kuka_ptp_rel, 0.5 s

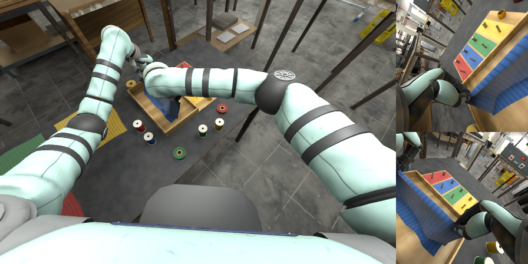R joints 88 6 -77 72 84 -110 161, 513 120 120, 0 24 -97, 80 -59 -14, 0, tips 14 34 103, 18 45 105, 7 44 105. L joints 54 26 -5 69 62 -98 1, 652 263 120, 0 25 -97, -80 58 15, 0, tips 14 -33 104, 18 -42 106, 4 -36 103. Torso joints 222. Base. Camera 142 5 584, 44 3 -90, 5 -100 -1

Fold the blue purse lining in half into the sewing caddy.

R: PTP_REL {A1 0.24, A2 -1.16, A3 -0.21, A4 -0.12, A5 0.44, A6 -0.75, A7 1.34}
L: PTP_REL {A1 -1.60, A2 0.76, A3 0.65, A4 2.39, A5 1.03, A6 -1.25, A7 0.47}
